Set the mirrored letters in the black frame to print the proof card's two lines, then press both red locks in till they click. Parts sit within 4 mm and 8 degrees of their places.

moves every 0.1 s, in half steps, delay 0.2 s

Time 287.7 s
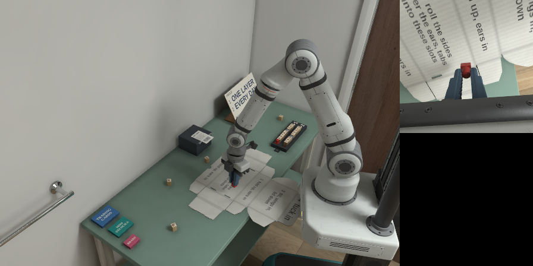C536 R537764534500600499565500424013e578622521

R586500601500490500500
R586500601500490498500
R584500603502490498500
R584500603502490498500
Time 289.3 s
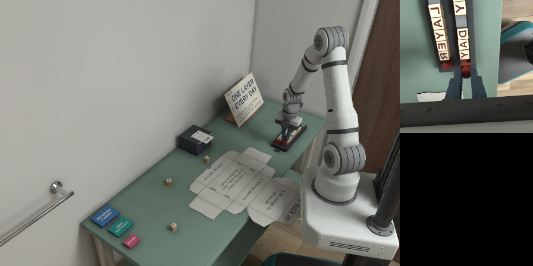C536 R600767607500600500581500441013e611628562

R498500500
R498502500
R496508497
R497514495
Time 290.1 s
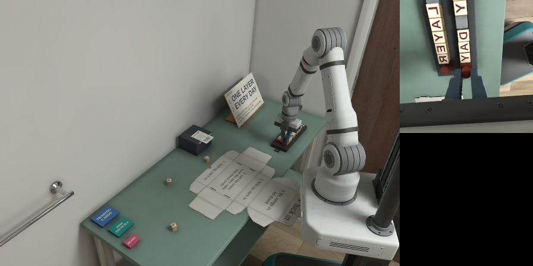C536 R599771607500600500581500441013e610630565

R500518500
R500518500
hold
hold
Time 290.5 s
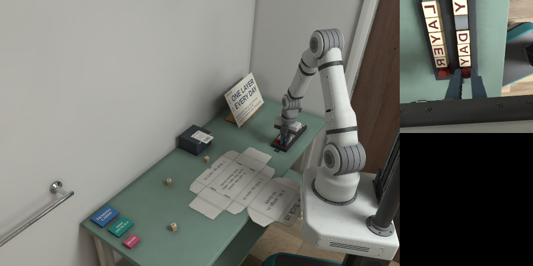C536 R599775607500600500581500442013e609632568

R500512500
R500520500
R500528500
R500532500
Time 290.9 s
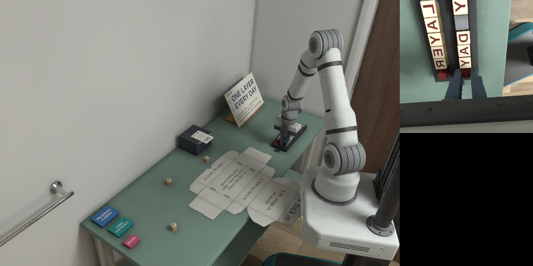C536 R599775607500600501581500442013e609632568

R500530502
hold
hold
R500516500
R500506500
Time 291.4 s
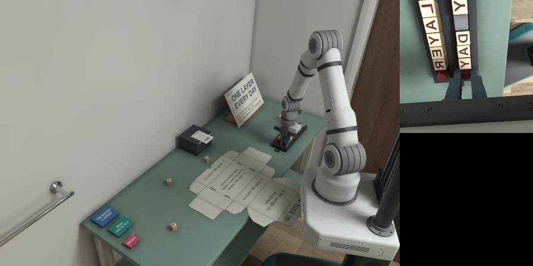C536 R600776607500600501581500442013e609633569

R500500500
R500496500
hold
hold
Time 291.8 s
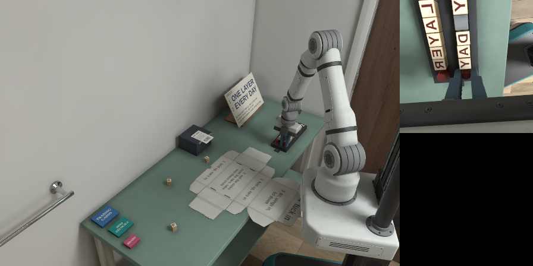C536 R600776607500600501581500442013e609633568

R500496500498500500518
hold
hold
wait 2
R500500500
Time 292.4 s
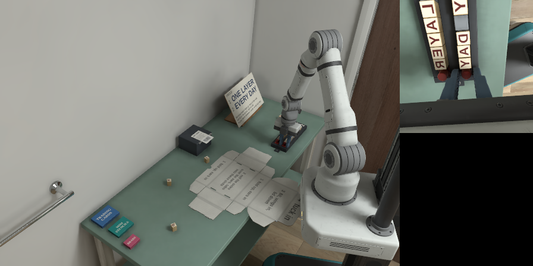C536 R599775607500600500581500442031e609632568

R500488500
R500468500
R501438506500500500540
R503410519500500500540
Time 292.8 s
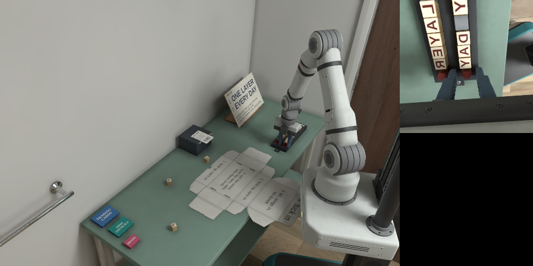C536 R599774607500600500581500442031e609631566

R505394533500500500540
R508394544500500500540
R508410544500500500540
R505436533500500500540
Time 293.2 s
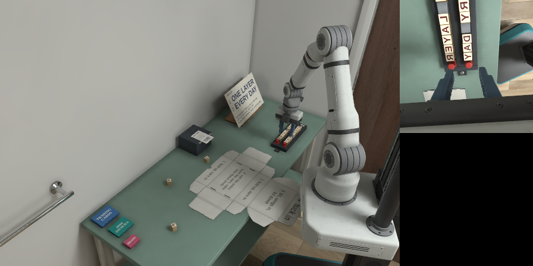C536 R600755612500600500581500442051e614622554

R503462519500500500540
R501484508500500500537
hold
hold
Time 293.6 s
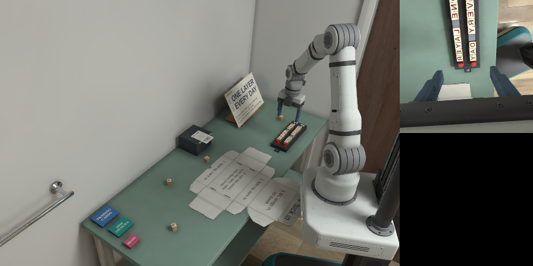C536 R601743618500600500581500442087e615620551

hold
hold
hold
hold
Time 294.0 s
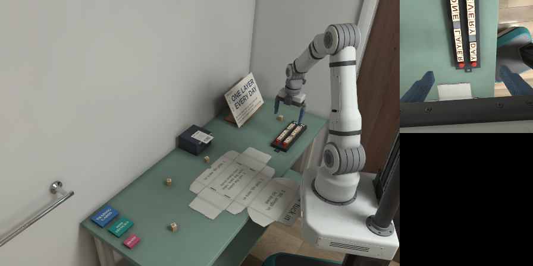C536 R601743618500600500581500442110e615620551

hold
hold
hold
hold
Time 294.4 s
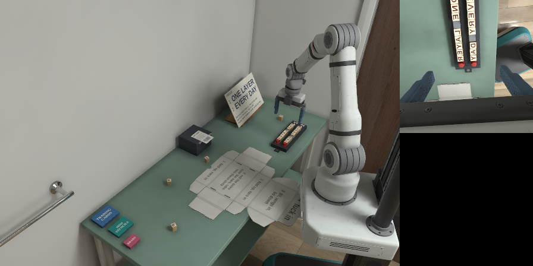C536 R601743618500600500581500442110e615620551

hold
hold
hold
hold
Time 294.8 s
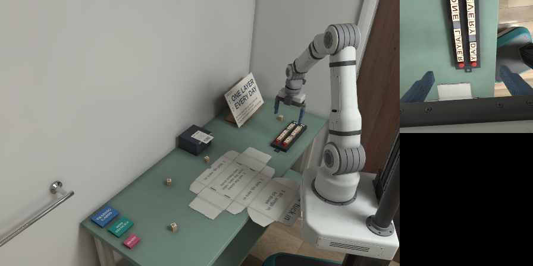C536 R601743618500600500581500442110e615620551

done
